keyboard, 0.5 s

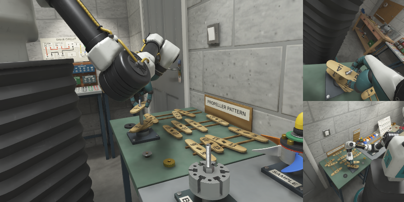R -53 188 774, -6 99 -8, -94 -3 33, 30, tips 14 24 124, 24 70 126, 6 69 125, -10 42 56, -22 42 51. Base. Camera 322, -2 22 97, 100 7 0

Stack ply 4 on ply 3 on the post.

> f47 x15 ring 0 1 -1
